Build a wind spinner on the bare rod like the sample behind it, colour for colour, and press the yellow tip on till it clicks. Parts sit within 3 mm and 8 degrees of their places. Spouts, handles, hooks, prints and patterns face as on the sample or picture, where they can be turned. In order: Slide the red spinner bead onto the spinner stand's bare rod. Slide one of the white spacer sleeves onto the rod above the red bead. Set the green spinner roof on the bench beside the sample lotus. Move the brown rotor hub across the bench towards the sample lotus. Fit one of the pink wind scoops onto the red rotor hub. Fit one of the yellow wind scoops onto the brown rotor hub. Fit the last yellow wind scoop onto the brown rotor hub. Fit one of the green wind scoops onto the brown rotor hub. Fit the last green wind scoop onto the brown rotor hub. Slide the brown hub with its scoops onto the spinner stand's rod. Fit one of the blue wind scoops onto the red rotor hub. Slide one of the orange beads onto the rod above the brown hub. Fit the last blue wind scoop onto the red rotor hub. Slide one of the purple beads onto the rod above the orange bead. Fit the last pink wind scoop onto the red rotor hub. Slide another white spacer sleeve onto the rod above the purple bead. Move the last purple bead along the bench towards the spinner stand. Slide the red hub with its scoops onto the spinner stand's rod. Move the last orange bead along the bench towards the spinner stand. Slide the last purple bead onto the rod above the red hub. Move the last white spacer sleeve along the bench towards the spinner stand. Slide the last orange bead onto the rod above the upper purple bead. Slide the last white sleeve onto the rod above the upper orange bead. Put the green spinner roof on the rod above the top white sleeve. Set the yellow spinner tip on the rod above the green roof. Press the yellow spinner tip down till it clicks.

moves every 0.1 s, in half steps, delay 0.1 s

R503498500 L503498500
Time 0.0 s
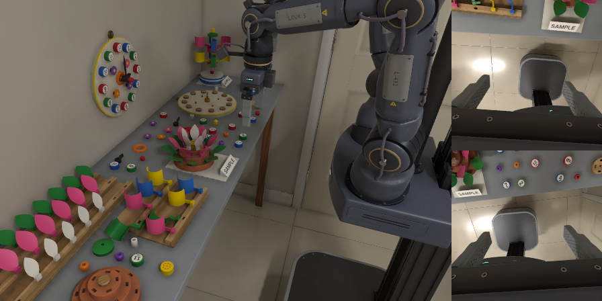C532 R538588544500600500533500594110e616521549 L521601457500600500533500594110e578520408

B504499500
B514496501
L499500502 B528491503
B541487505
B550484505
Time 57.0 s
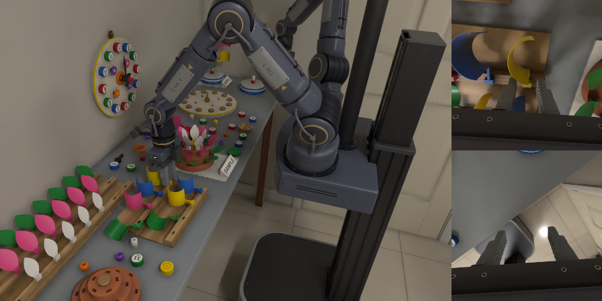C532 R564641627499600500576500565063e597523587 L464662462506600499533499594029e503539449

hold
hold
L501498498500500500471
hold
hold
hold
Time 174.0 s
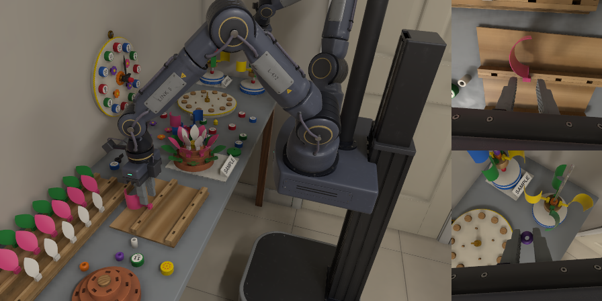C532 R530606640484584552596500530018e601520578 L453656435506600498534500594029e504540440

R529466587500536500500
R529468587501536498500
R525472576501530498500
R524478562502524501500
R516494540502516501500
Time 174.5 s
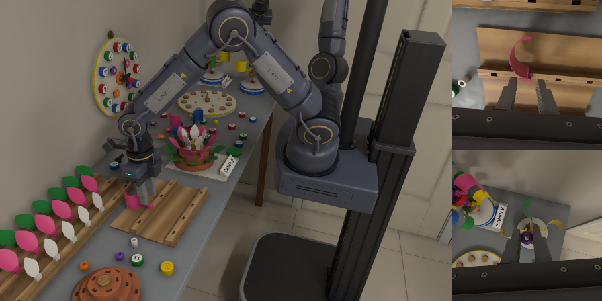C532 R537598663501584554600500498018e593522585 L453656436506600498534500594029e504540439

R507510516500508500500
R503510505
hold
hold
hold
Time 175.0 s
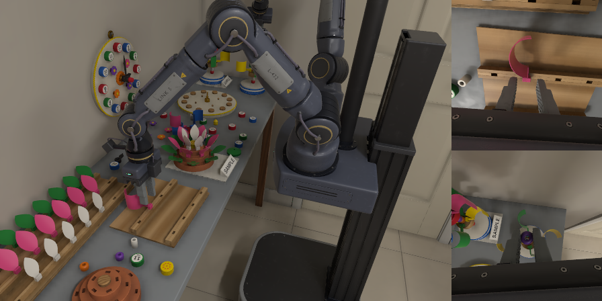C532 R539599667504584554600500493018e592523587 L453656436506600498534500594029e504540439

hold
hold
R501498496
hold
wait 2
R501508498
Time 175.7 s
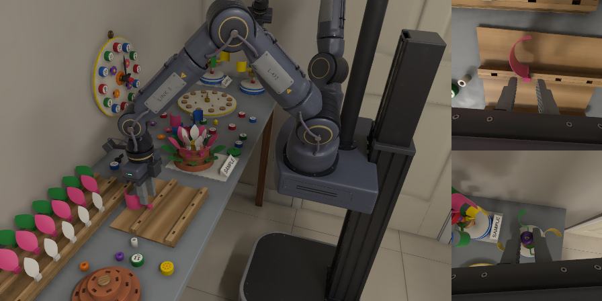C532 R538599667504584554600500493018e592523586 L453656436506600498534500594029e504540440

R501516498
R503518500
R503518500502500501500
R501524498
R501532498
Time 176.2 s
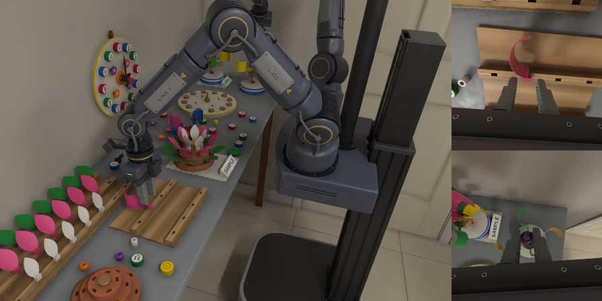C532 R538604667504584554600500493018e590524588 L453656436506600498534500594029e504540440

R503550500
R503566500
R501578498
R501582498
R501578498
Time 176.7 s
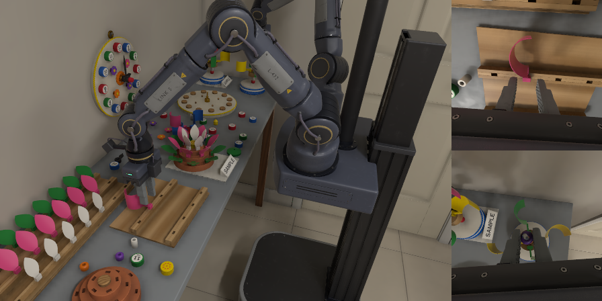C532 R538621667504584554600500492018e584527593 L453656436506600498534500594029e504540440

R501570498
R501550498500500500500
R503532500
R501522498
R501516498500500500510
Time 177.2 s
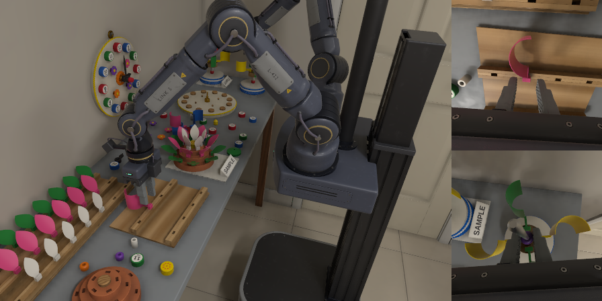C532 R538636667504584554600500492018e577531598 L453656436506600498534500594029e504540439

R501508498500500500507
R503500500
hold
hold
hold
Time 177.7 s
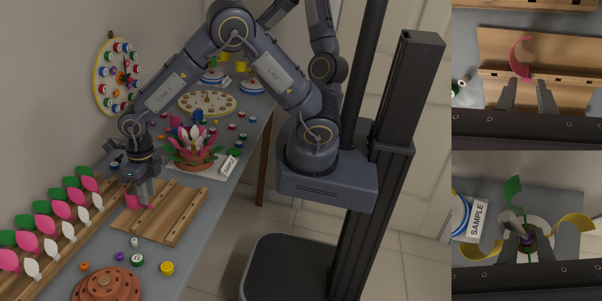C532 R538638667504584554600500493025e577532598 L453656436506600498534500594029e504540439

hold
R501498498
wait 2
L503508500
L504516498502498501500
L504522498
L504524498
L504522501
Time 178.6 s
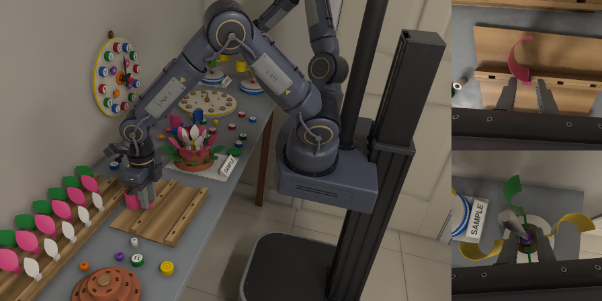C532 R538638667504584554600500493025e577532598 L454660435506600498533500594029e502542439

L503516500
L503508500
hold
hold
L501498498502500501471
hold
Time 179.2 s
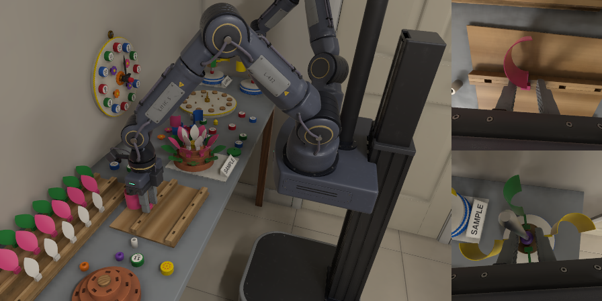C532 R538638667504584554600500493025e577532598 L454663436506600498533500594029e501544439

hold
hold
hold
hold
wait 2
R501488498 L500488500
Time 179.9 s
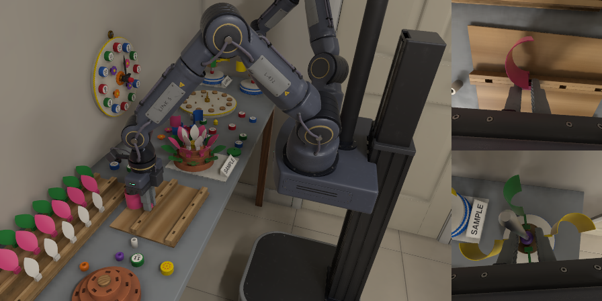C532 R538638667504584554600500493025e577532598 L454663435506600499533499594013e501543439

R501472498 L500476500
R502450491 L500460500
R500434482 L501446498
R494420464497500500500 L502426501500502500500
R484424447494500500500 L503408505500506500500
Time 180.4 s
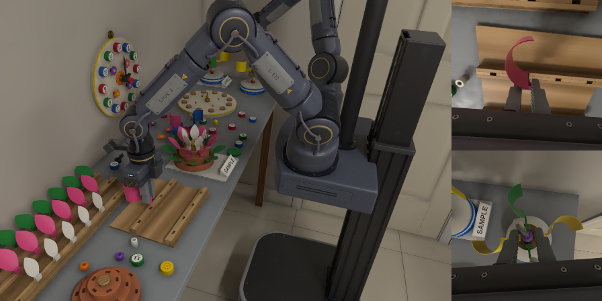C532 R538626664504584554600500493025e584526592 L454652436505600499533499594013e507537439

R459458437483500501500 L506402515500514500500
R433494431469500503500 L505406525500524500500
R420510427462500502500e467520527 L506428534500530500500
R418512426462500502500 L507454538501534498500
R420510425463500503500 L511476540501536498500
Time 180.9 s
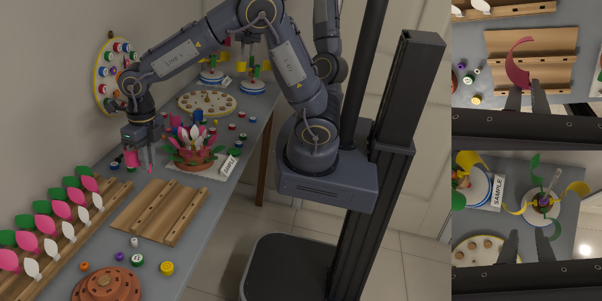C532 R522619646503595533600500493025e580528593 L455630442505600498551499586013e519529438

R421506426466500503500 L509490539500536500500
R430506434469500503500 L509498539500536500500
R444506445473500504500 L508500540502536501500
R459502458480500502500 L509500542502536501500
R478500476489500501500 L510498537502536501500
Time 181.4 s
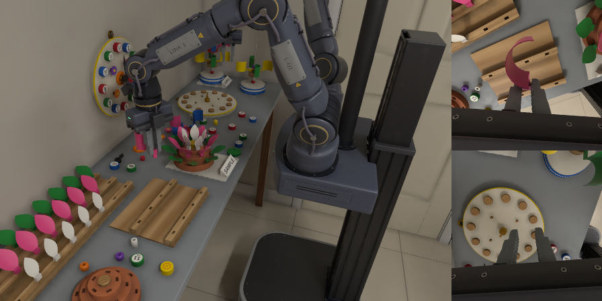C532 R503621628501600504600500493025e570534598 L457628453504600497578499563013e520528440

R491500489 L509498539500536500500
L509498539500536500500
L509500539502536501500
L508500540502536501500
L508498540500536500500
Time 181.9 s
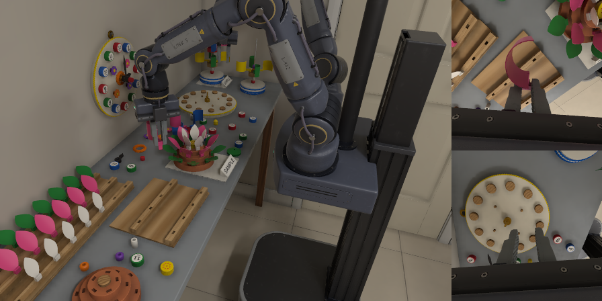C532 R501621626500600501600500493025e569534598 L459628464502600496595499533013e519528442

L511498540500536500500e494500516
R501498498 L509500539502536501500e496500515
L509500539502536501500
L509498539501536498500
L509498539501536498500
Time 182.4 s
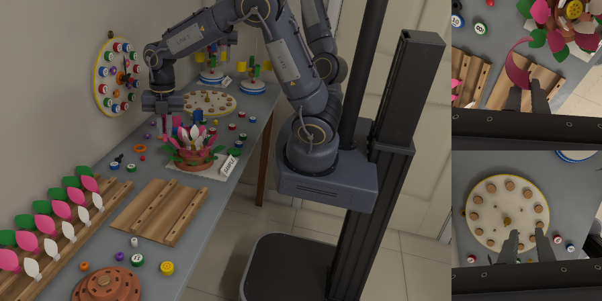C532 R501621626500600501600500493025e569534598 L461628476501600496600499498013e518528445

L509500539502534501500
L509500539502534501500
L509498539502536501500
L509498539502536501500
L509498539500536500500
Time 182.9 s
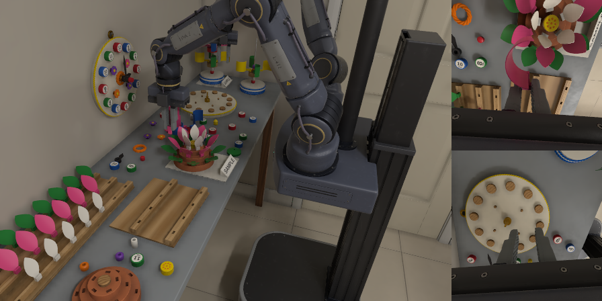C532 R501621626500600501600500493025e569534598 L463628487499600497593500464013e517529448

L509498539500536500500
L509500539500536500500
L508498540503536500500
L509498539501536498500
L509498539500536500500
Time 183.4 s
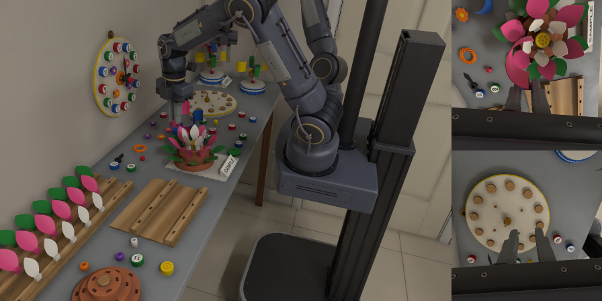C532 R501621626500600501600500493025e569534598 L465628498499600498576500435013e513530451

L509500539500536500500
L509500539500536500500
L509498539503536500500
L511498540501536498500
L509498539500536500500
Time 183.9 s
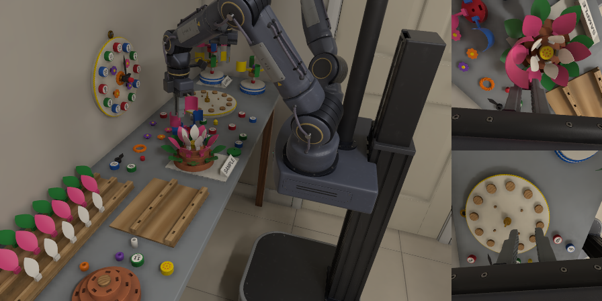C532 R501621626500600501600500493025e569534598 L467628509499600499549499413013e510533456

L509500539500536500500
L509500539501536498500
L507498538501536498500
L509498539502534501500
L509498539502536501500
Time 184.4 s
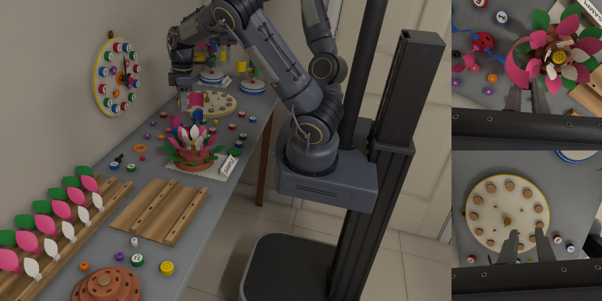C532 R501621626500600501600500493025e569534598 L469628521499600499516499401013e507536461

L509498539500536500500
L509500539501536498500
L510500537501536498500
L510498537500536500500
L510500537500534500500
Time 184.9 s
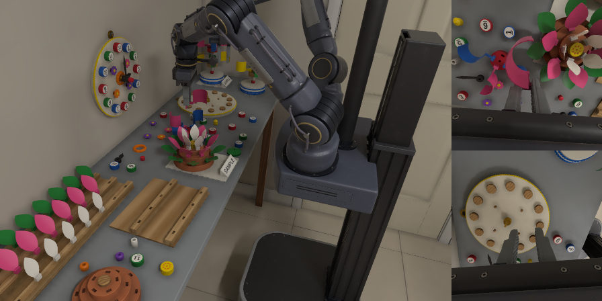C532 R501621626500600501600500493025e569534598 L471628532500600500481500402013e503540467

L509504539500534500500
L507518538503536500500
L507538538503536500500
L507566532500530500500
L508588525500524500500
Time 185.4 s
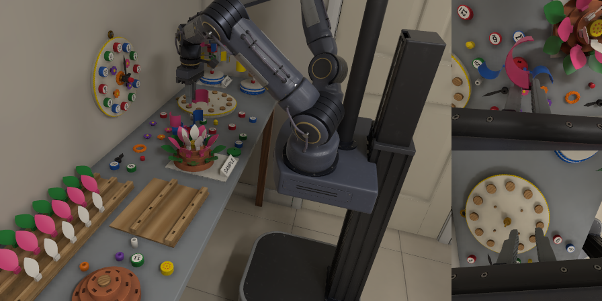C532 R501621626500600501600500493025e569534598 L473634543500600500450500413013e499548476

L505592512500514500500
L502580504502506501500
L502554501
L501532498
L501514496500500500500
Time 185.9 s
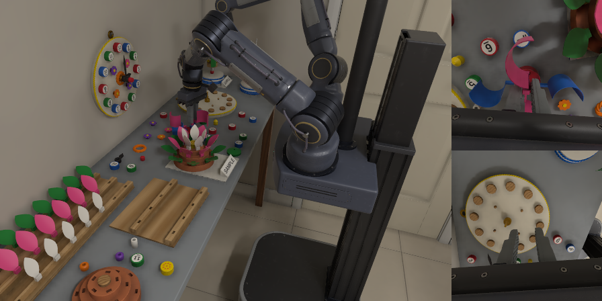C532 R501621626500600501600500493025e569534598 L474655546500600500442500419013e494557481

hold
hold
L501498498
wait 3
L501498496
hold
hold
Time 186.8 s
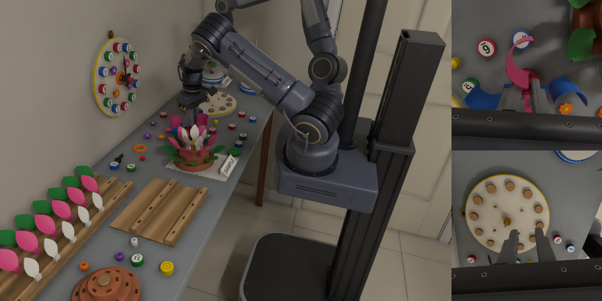C532 R501622626500600501600500493025e569534598 L474656546500600500442500419013e494557481

hold
L500506497
L500514497
L500516497
L501514498
L501512498
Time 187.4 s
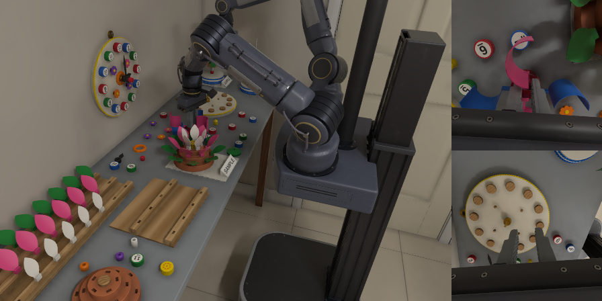C532 R501622626500600501600500493025e569534598 L474659546500600500442500419013e493559482

L503512497
L503516497
L501522496501500498500
L500524497
L501522498
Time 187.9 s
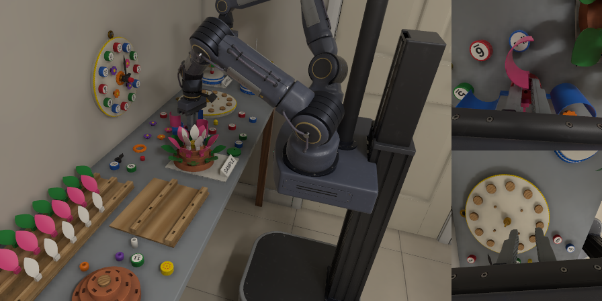C532 R501621626500600501600500493025e569534598 L474663546501600501442501419013e492561482

L503518497
hold
hold
L501508496
L503500497500500500510
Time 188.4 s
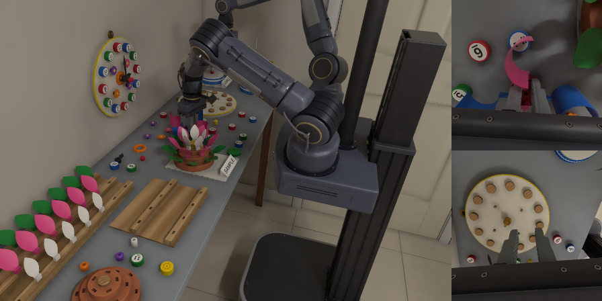C532 R501622626500600501600500493025e569534598 L474663546500600501442501419013e493561483

L503498497500500500507
hold
hold
hold
hold
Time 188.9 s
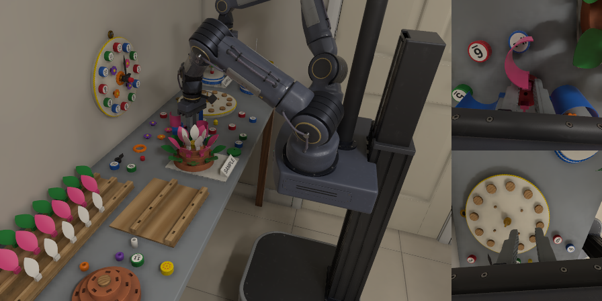C532 R501621626500600501600500493025e569534598 L474663546500600500442501419020e493561483

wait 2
L500488497
L500472497
L501448498
R501498496500500500506 L501428496
R496504489503502500500 L500410487500494500500
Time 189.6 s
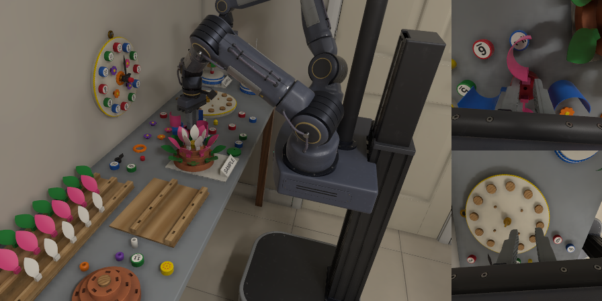C532 R501621626500600501600500493025e569534598 L474655546500600501442501419020e495555480

R488510480506504500500 L497402476500488500516
R478522461513506498500 L492410460500478500500
R467534446517508496500 L491432443500470500500
R457542433521510497500 L487458434500466500500
R452546423525510495500e429516469 L487480434500464500500
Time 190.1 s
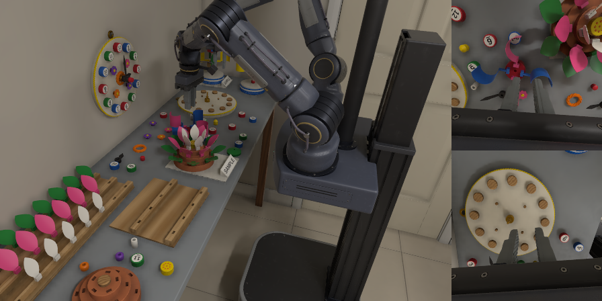C532 R494628617503599511599498487025e560535594 L472633536500600501458501409024e501543467

R450548419526510493500 L489494433498464499500
R452548420525512495500 L489498433498464499500
R452548420527512496500 L489498436500464500500
R452548420527512496500 L489498436500464500500
R452548420527512496500 L487498434500464500500
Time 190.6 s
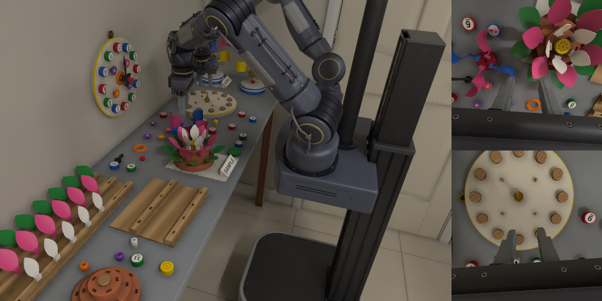C532 R481642595511593534597498476031e536543578 L468631518500600501492501400036e505537456

R452548423525512495500 L489498433500464500500
R459548431521510497500 L489500433500464500500
R469546447517508499500e446564446 L489500436500464500500
R483540470510504498500 L489498436500464500500
R496530489503502500500 L490498437500466500500
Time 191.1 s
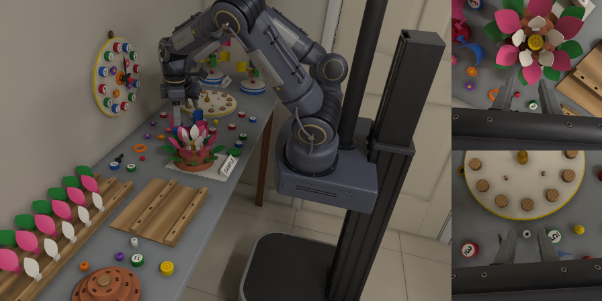C532 R469655577518584551594500467031e519559561 L464631499500600501527501404036e510534446

R501514498 L490498437497466500500
L489498436497464500500
L489498436500464500500
L487500434500464500500
L489498436500464500500
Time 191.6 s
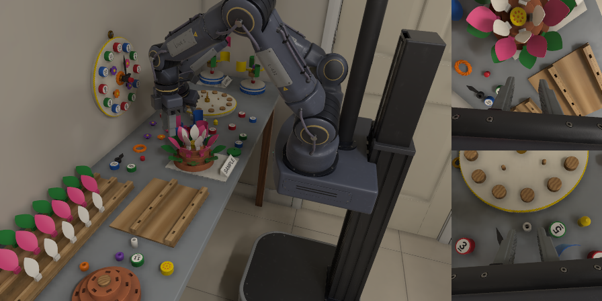C532 R469658577518584551594500466031e519560561 L461631482500600500558500418036e514531440

L489498436500464500500
L489498436500464500500
L489498436500464500500
L489498438500466500500
L489498436499464502500
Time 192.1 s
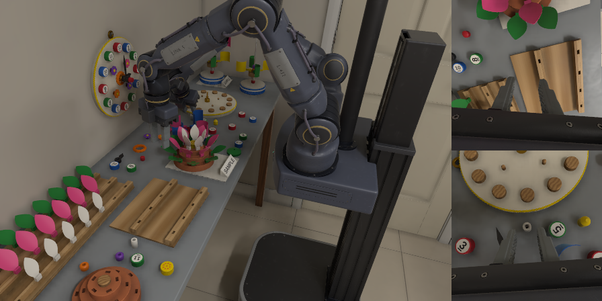C532 R469658577518584551594500466031e519560561 L457631464500600501582501443036e517531434

L489498436499464502500
L489498436500464500500
L490498437498464499500
L489498438498464499500
L489498438500466500500
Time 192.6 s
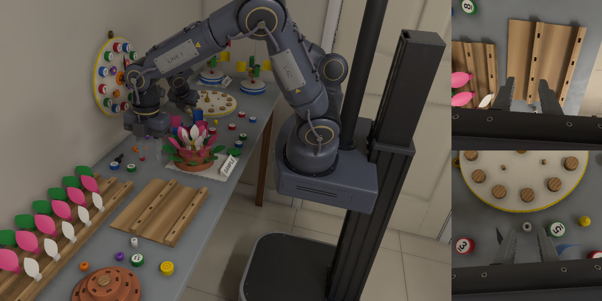C532 R469658577518584551594500466031e519560561 L453631446500600500597500475036e518531431

L490500437500466500500
L489498436499464502500
L489498438499464502500
L490498437500464500500
L490498437500466500500
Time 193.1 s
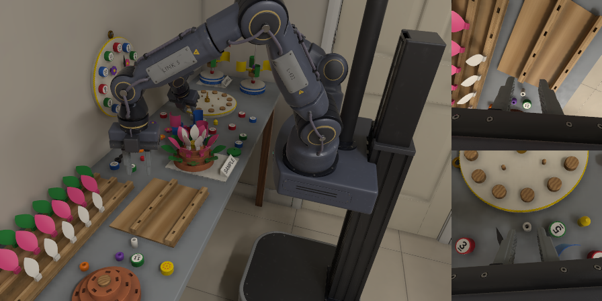C532 R469658577518584551594500466031e519560561 L450631428500600500600500509036e517533427

L489498436500464500500
L488498437500464500500
L490502437500464500500
L490508437499466502500
L489526438499466502500
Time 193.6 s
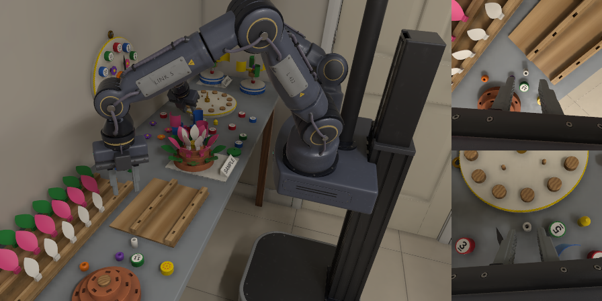C532 R469658577518584551594500466031e519560561 L446632410500600500591500542036e514537424

L489548441500466500500
L492572451500472500500
L496588465499480502500e457550490
L498588480499488502500
L501576490499494502500
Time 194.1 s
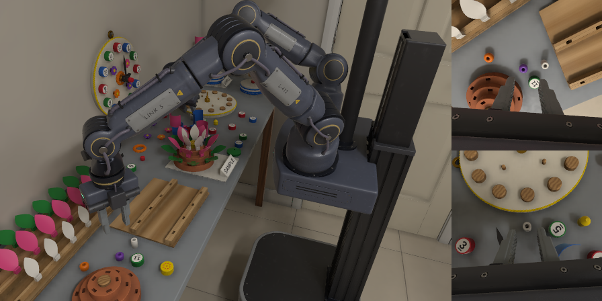C532 R469658577518584551594500466031e519560561 L443650396500600500577500564036e504549420

L503556497
L503534500500500500500
L502512501
hold
L503498503
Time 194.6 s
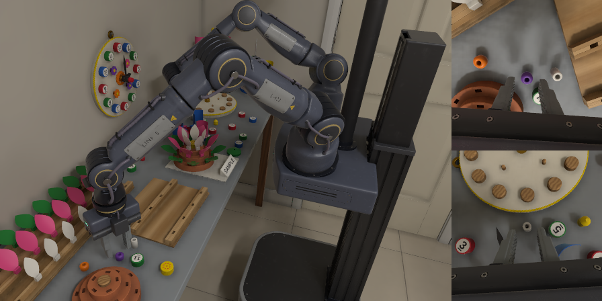C532 R469658577518584551594500466031e519560561 L443661395500600500576500565036e501554419

hold
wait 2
R503500503 L502496504
R503500505
hold
hold
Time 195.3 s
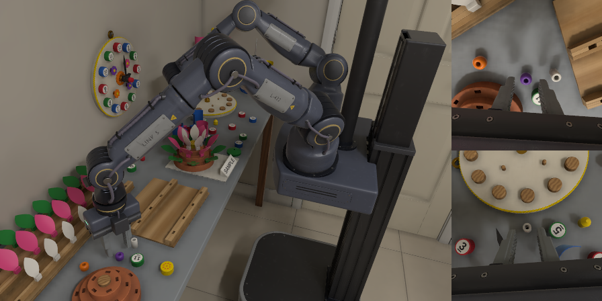C532 R469658577518584551594500466031e519560561 L443661396500600500576500565036e501554419

hold
R503508505
R507518511
R510524516
R510524516500498500500
R508522515
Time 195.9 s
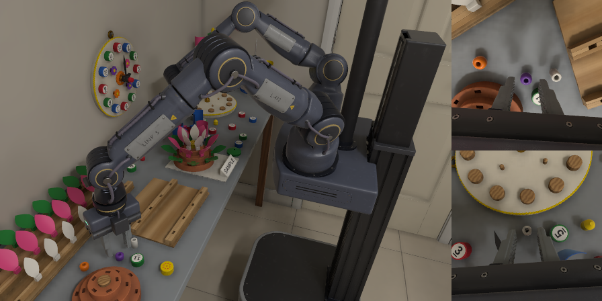C532 R470662580518584551594500466031e518562563 L443661396500600500576500565036e501554419

R505516512
R505508507
R503502503
hold
R502498501500500500469
hold
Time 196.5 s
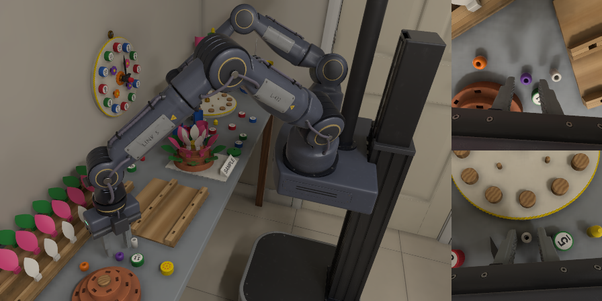C532 R471665582518584551594500467031e517563563 L443661396500600500576500565036e501554419

hold
R503500500
hold
hold
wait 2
R502488501
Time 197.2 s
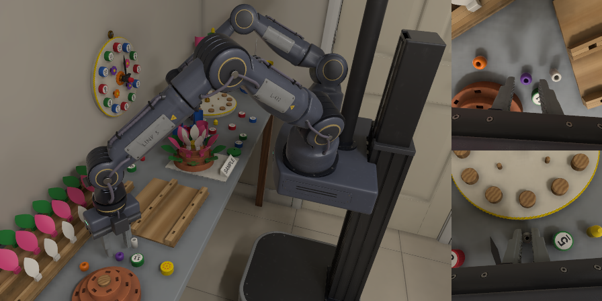C532 R471665581518584552594500467014e517563563 L443661396500600500576500565036e501554419

R502476501
R505454504
R509434511
R524422528
R539424546e547442534
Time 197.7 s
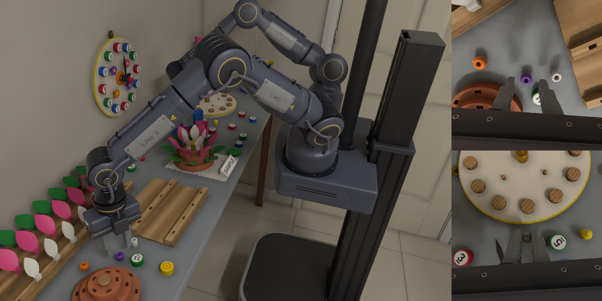C532 R472654583518584551594500467014e523553565 L443661396500600500576500565036e501554419

R551434564e552444544
R556446570e553450542
R560450574
R559454573
R559454573
